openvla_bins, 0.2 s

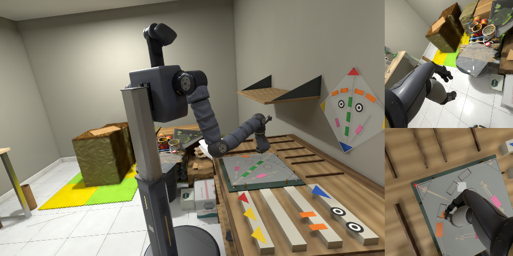R 403 138 1170, -17 59 79, 58 71 -40, 0, tips 15 42 124, 16 53 125, 7 45 63, -10 42 56, -22 41 51. L -213 -108 1648, 11 96 27, 72 11 -69, 33, tips 15 -23 125, 24 -71 126, 6 -71 125, -10 -40 66, -21 -39 59. Base. Camera 1427, -11 -96 -27

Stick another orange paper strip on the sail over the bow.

130 136 138 127 126 127 0 128 128 128 128 128 128 128 128 128 128 128 128 128 128 128 128 128 128 128 128 128 87 128 128 128 128 128 128 128 128 128 128 128 128 128 128 128 128 128 128
